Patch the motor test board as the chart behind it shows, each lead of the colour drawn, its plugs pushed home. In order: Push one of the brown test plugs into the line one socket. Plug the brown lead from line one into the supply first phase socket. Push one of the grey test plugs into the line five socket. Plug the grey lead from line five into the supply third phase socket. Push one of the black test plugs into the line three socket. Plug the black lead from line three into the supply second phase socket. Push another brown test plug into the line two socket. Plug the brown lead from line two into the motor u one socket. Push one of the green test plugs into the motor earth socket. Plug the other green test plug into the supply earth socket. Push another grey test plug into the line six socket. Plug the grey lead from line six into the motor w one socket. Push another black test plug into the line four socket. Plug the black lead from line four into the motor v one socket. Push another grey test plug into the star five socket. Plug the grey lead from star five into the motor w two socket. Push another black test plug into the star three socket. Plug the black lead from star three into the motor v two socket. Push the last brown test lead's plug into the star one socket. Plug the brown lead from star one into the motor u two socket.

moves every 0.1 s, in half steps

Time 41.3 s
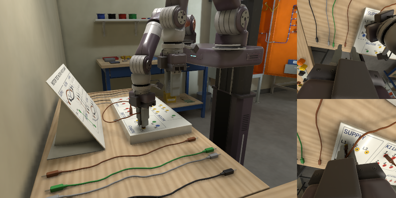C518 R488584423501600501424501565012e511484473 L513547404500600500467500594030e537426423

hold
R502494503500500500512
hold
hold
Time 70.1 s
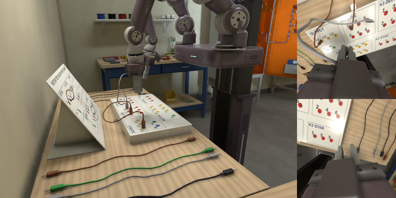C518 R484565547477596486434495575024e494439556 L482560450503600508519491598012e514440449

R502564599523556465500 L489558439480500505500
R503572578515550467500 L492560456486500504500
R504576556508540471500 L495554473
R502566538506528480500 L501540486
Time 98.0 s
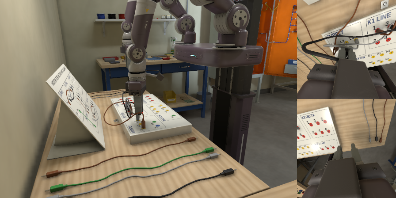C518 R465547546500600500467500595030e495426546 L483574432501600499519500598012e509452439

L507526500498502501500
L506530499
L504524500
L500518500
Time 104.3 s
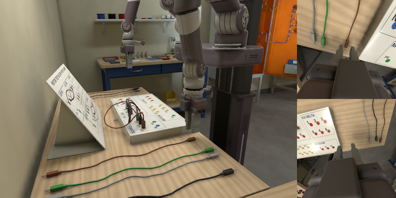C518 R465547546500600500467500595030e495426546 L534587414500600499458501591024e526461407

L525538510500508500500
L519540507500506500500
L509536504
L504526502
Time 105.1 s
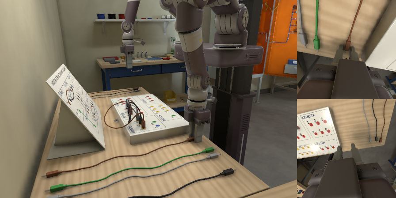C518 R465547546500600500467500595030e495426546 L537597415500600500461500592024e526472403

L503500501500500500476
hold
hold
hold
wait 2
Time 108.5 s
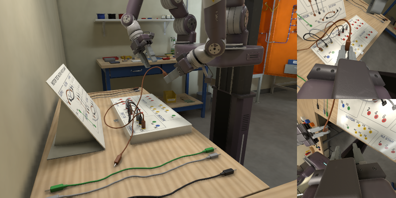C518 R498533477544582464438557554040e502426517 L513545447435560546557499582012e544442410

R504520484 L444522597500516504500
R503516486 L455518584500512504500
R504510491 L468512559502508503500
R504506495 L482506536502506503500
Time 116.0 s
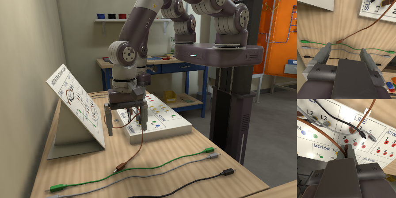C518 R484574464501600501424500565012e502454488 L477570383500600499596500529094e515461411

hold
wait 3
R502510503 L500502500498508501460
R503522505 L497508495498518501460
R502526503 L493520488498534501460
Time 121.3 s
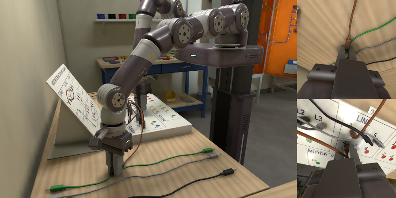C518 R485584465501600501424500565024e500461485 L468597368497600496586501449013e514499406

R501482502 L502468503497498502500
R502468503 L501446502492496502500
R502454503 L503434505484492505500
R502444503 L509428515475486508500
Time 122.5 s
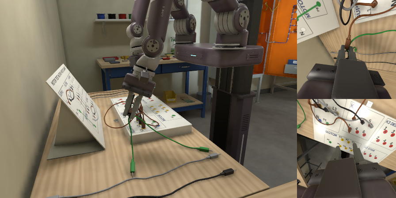C518 R489554469515598489426518564040e504435503 L477563395464592485593533483013e521444420

R524436532478500476500 L534448601542472523500
R526436531480500475500 L534456601546472521500
R523438530480500475500 L535468603548472518500
R522442529480500475500 L536480605553472514500
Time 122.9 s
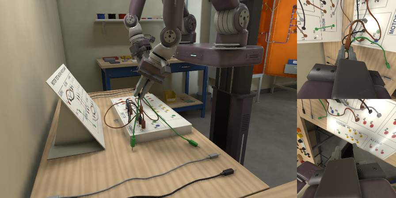C518 R494538476533590472432543559040e504427514 L484552420449586506585549519013e527435424

R521452523482500478500 L537488606557474510500
R517470508488500484500 L538494608560474506500
R514492496493500488500e494502501 L541496609561474500500e491530501
R511512487e486514488 L541496609564476498500e488538503
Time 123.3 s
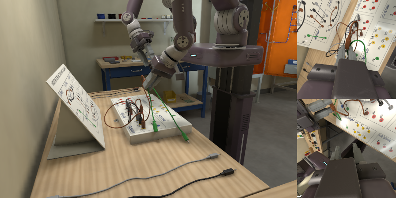C518 R497532478543582463438557554040e503425519 L492550443441575530575537554013e526437425

R507522481e489512486 L538496605562478495500e483546503
R505522481e488518480 L536496593557480493500e476550503
R504518484 L528496577548486494500
R503512489 L520498551533490496500
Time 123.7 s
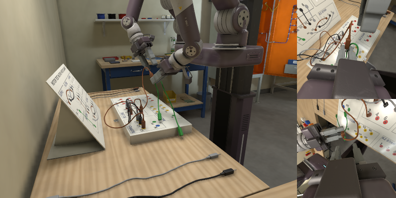C518 R498536474544582463439557554040e501429515 L499549463439561550567507574013e521446426

R503508493 L510500529520494497500
L506500513
hold
hold
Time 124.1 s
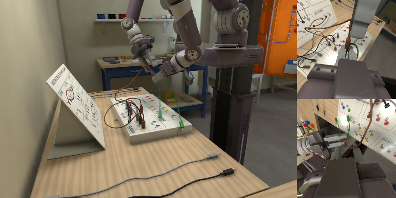C518 R499537473544582463439557554040e501430514 L501549467438558553565499576013e519450426

hold
L501500502
L501500502
hold
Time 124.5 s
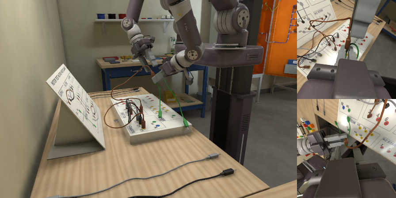C518 R499537473544582463439557554040e501429514 L501549467438558553565500576013e519450426

hold
hold
hold
L502500499
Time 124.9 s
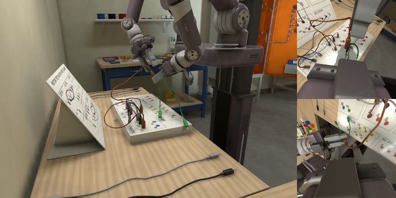C518 R499537473544582463439557554040e501429514 L501549467438558553565500576013e519450426

hold
hold
hold
hold
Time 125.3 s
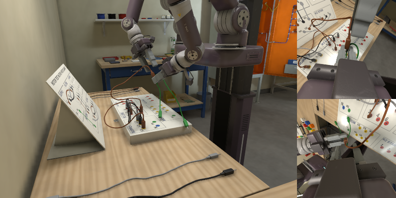C518 R499537473544582463439557554040e501429514 L501549466438558553565500576013e519450426

hold
hold
hold
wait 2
R503504498
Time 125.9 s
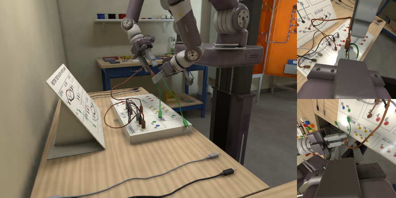C518 R499537473544582463439557554040e501429514 L501549466438558553565500576013e519450426

R505510492501498502500
R505520485502498503500
R506526480503498505500
R509526480
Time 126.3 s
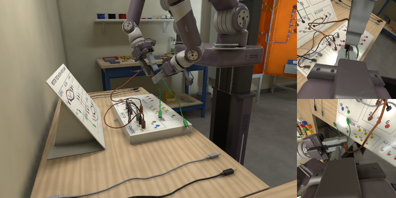C518 R499542469543584466436555554040e500432510 L501549466438558553565500576013e519450426

R510522485
R508516490
R505508497
hold
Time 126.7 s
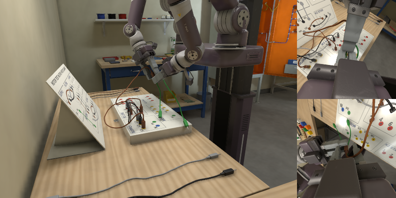C518 R501545467543584466436555554040e500435507 L501549466438558553565500576013e519450426

hold
hold
R503498501500500500460
hold
hold
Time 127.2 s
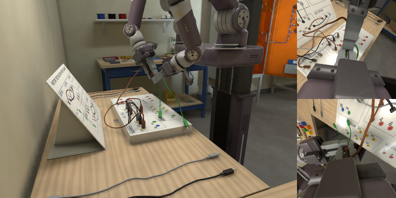C518 R501545467543584466436555554022e500435507 L501549466438558553565500576013e519450426

hold
hold
hold
hold
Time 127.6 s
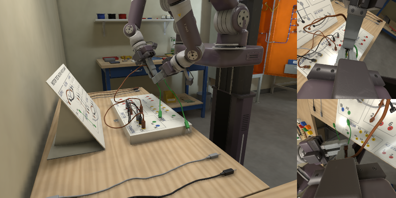C518 R501545467543584466436555554012e500435507 L501549466438558553565500576013e519450426

hold
hold
hold
L501498502500500500517
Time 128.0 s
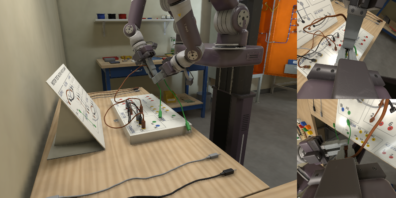C518 R501545467543584466436555554012e500435507 L501549466438558553565500576013e519450426

hold
hold
hold
hold
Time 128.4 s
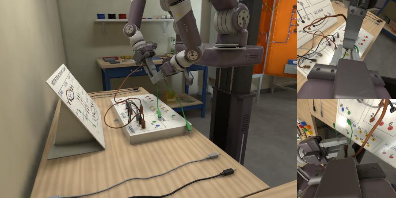C518 R501545467543584466436555554012e500435507 L501549466438558553565500576030e519450426

L506494499
L514488492
Re500498500 L522486475496496498500e540474481
L531488451490490492500e561460477
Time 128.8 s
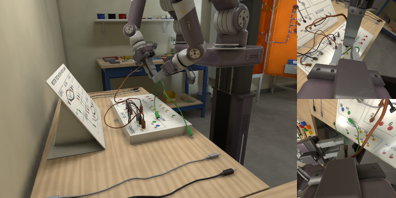C518 R501545467543584465436555554012e500435507 L503547463438559552564500577030e524447423

R504504502504498502500 L535500423481482484500e570452476
R505510501509498506500e501504495 L536518398473474474500e571454490
R507520500518496515500 L541532383469464468500
R512534500530494522500 L552542377468458459500
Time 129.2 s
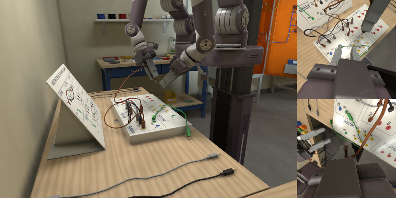C518 R501547467541586470434550556012e502435505 L509549447440573534553504585030e538439419

R512552497536496532500 L564546379474452453500
R512566497537498541500 L575546382480448451494
R510572497530500542500 L581544387485444453500
R506572494518502538500 L583544391492440456500
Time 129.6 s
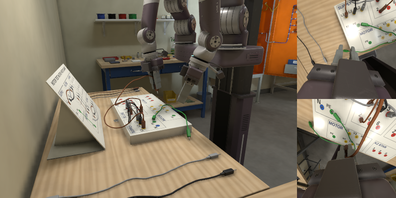C518 R504561467515599497424513563012e510440492 L525560418464593500518507598024e544437416

R502564496508504528500 L578552401500438458500
R503554501502504515500 L569564413506438459500
R502538503500502507500 L553572433510448466500
R501522502 L538576451510460475500
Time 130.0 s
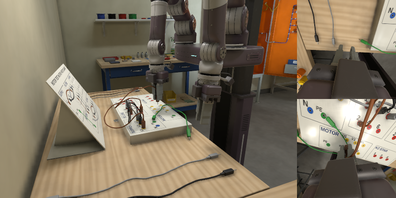C518 R504572466502600501424501565012e513449484 L538572401490599494482504598024e546447405

R501510502 L526566470508474483500
L516544483505486492500
L508524493501494497500
L503510501
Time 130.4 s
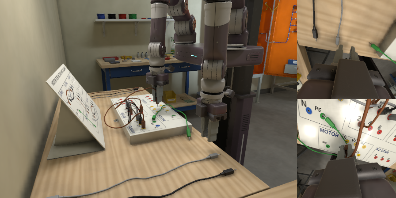C518 R504575466501600501424500565012e513450483 L543584394500600500466500594024e546457399

L501502502
hold
hold
R495502508 L499496503498506501506
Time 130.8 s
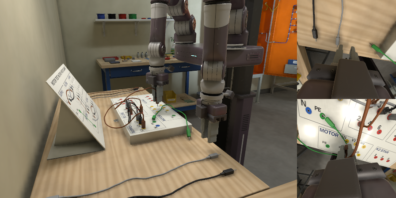C518 R504575466501600501424500565012e513450483 L543585394500600499466501594024e545458399

R487506513 L497496507499516503500
R485516514503502501500 L492494510500530507500
R489526509 L488492514499544510500
R496528505 L484490519501554513500
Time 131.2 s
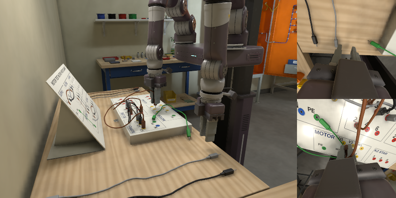C518 R501578468501600502424499565012e510453483 L541584396496600499486500599030e545457399

R499526503 L481488523504562518500
R501518502 L481486526508564521500
R501510502 L482488528511564522500
L482492528512564520500
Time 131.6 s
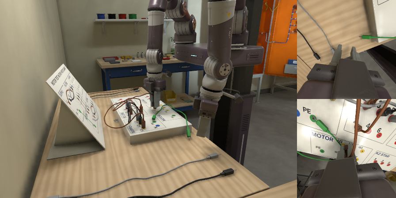C518 R501581468500600502424499565012e509456482 L537582401484598509531497595030e546455394

L482494528514564519500
L483498529514564519500
L484502528514564519500
L486504527512566516500
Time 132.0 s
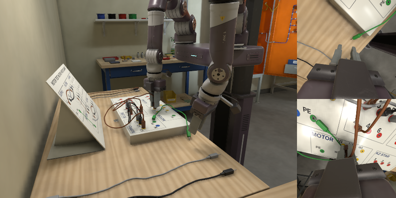C518 R501581468501600502424499565012e509456482 L534581405479595525567495574030e545458389

L490504525511568514500
L491502524510568513500
L495502522508566509500
L494504518506560506500
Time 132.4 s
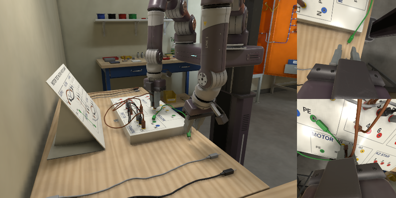C518 R501581468501600502424499565012e509456482 L532583411488590543596499528030e540462390

L497504514505552504500
L500500512503538501500
L500500507502524499500
hold
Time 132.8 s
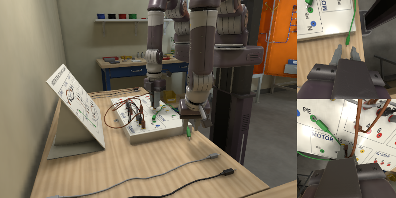C518 R501581468501600502424499565012e509456482 L531583412501589546600500499030e535463392

hold
hold
hold
hold
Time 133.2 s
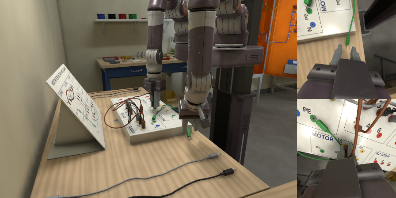C518 R501581468501600502424499565012e509456482 L531583412501588547600500498030e534464392

R502502503
R502498503
R509496499
R517496494
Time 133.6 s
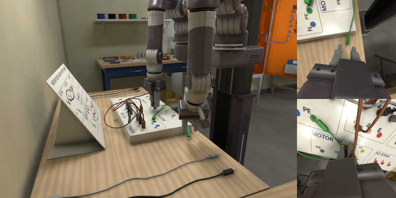C518 R501581468501600502424499565012e510456482 L531584412501588547600499498030e534463392

R523496491
R524498493
R523498491
R519498493
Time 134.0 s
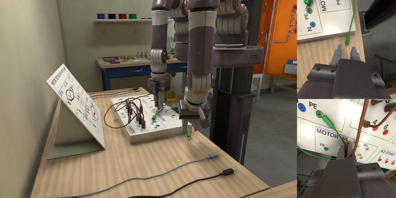C518 R506581466501600502424499565012e513456480 L531583412501588547600500498030e535463392

R512498497
hold
R490498506
R480498512
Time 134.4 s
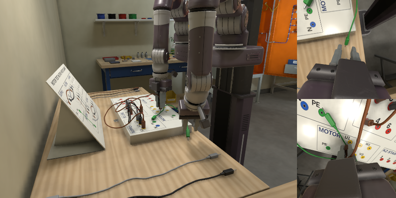C518 R507581465501600502424499565012e514456480 L531583412501588547600500498030e534463392

R481498511
R491498508
R498498504
R499500503
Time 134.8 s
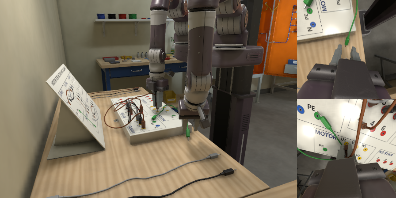C518 R504581466501600502424499565012e512456481 L531583412501588547600499498030e535463392

R501504502
R501506502
R502508503
R502508503
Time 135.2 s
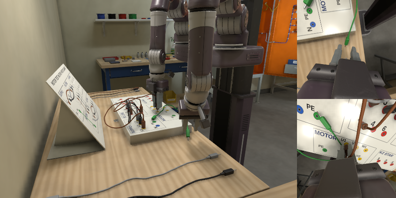C518 R504582466501600502424499565012e511457480 L531583412501588547600500498030e535463392

hold
hold
hold
R501508502 L500504504500502500500
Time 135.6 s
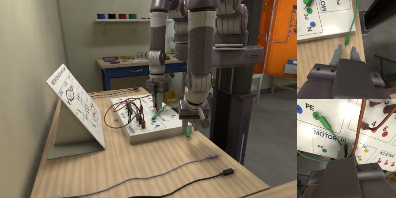C518 R504583466501600502424499565012e511457480 L531583412501588547600500498030e534463392

R501516502 L500512507500506500500
R501520502 L499522510499508503500
R501520502 L498530513499508503500
R501516502 L498532513498508501500
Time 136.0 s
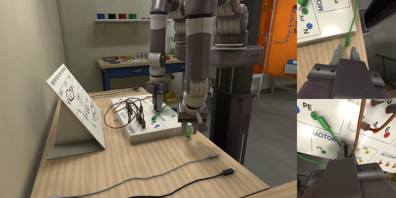C518 R504585466501600502424499565012e511459480 L530588414503588547600501493030e532468392

R501518502 L498530513
L498526513
L500522512500500500500
L500514507
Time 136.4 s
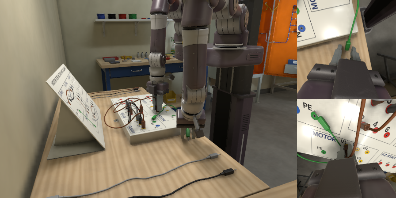C518 R504585466500600502424499565012e511459480 L530594417504589546600500491030e530474392

L500508504
L499504503
hold
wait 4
L497498499
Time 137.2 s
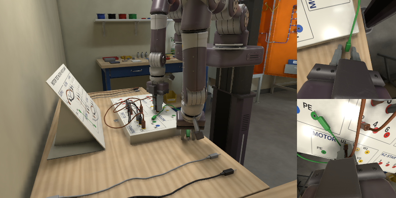C518 R504585466500600502424499565012e511459480 L530595417504589546600501491030e530475392

hold
hold
hold
R501508502 L499500503500500500470
